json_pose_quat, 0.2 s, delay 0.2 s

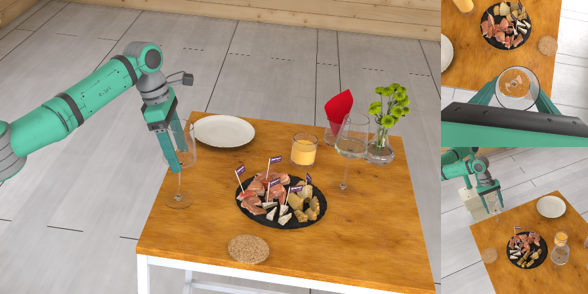R 650 -42 146, 33 1 -94, 2 -100 0, 85. Camera 890 -1246 947, -10 84 -53, 99 15 6
{"arm": {"position": [0.650, -0.042, 0.146], "rotation": [0.001, -0.986, -0.012, -0.168], "gripper": 0.085}}

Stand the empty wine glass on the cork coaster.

{"arm": {"position": [0.650, -0.040, 0.166], "gripper": 0.079}}
